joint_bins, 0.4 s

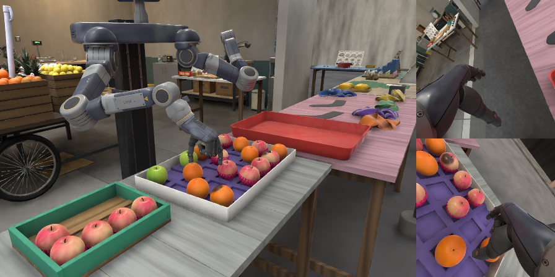R joints 38 61 -72 80 59 -64 -2, 591 -125 903, 0 0 -100, 81 59 0, 54, tips 15 0 124, 14 94 125, 6 43 74, -10 40 66, -21 39 59. L joints 42 71 55 118 -69 -97 -26, 43 578 1069, 0 0 -100, 50 -87 1, 96, tips 15 12 123, 21 -106 124, 4 -106 125, -13 -107 122, -28 -104 102. Torso joints 573. Base. Camera 1243 -681 1257, -72 62 -31, 66 75 -1

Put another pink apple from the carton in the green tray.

88 135 127 111 132 135 128 142 128 128 128 128 128 128 128 128 128 128 128 128 128 128 128 128 128 128 128 128 128 128 255 128 128 128 128 128 128 128 128 128 128 128 128 128 128 128 128 128 128 128
